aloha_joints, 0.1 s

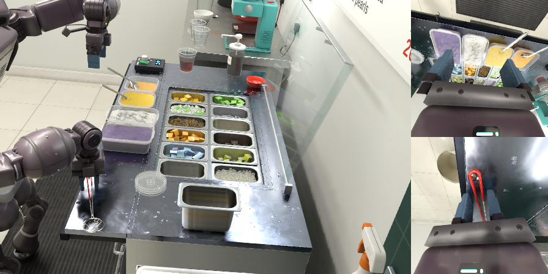R joints 56 75 -34 114 -103 92 -59, 606 -332 12, 1 -1 -100, 96 28 1, 31. L joints 120 57 -66 115 110 -97 87, 554 57 262, 0 0 -100, 0 100 0, 94. Torso joints 143. Camera 892 -1424 880, 4 85 -52, 100 1 10
[2.102, 1.003, -1.155, 2.012, 1.912, -1.695, 1.521, 1.00, 0.981, 1.309, -0.598, 1.987, -1.800, 1.604, -1.021, 0.33, 0.143]

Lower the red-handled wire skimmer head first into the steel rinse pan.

[2.101, 1.003, -1.155, 2.012, 1.912, -1.695, 1.521, 1.00, 0.982, 1.308, -0.598, 1.985, -1.798, 1.605, -1.023, 0.00, 0.143]
